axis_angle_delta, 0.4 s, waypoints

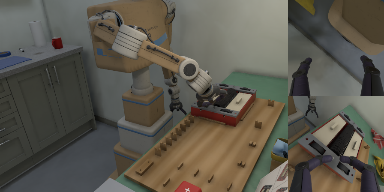R 463 -130 917, 1 72 -69, 81 41 43, 17, tips 0 -17 130, 0 16 131. L 47 333 463, 9 0 -100, -76 -65 -7, 126, tips 0 75 146, 0 -74 147. Base. Camera 754 -1031 1409, -53 73 -43, 83 55 -9

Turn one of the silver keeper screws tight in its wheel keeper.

right position: 0.0 -0.3 0.2; rotation: -0.32 -0.60 0.73 50.9; thumb: 0.0 -0.1 0.0; index: 0.0 -0.1 0.0
left position: 0.0 0.0 0.0; thumb: 0.0 0.0 0.0; index: 0.0 0.0 0.0
base: 0.0 0.0 0.0
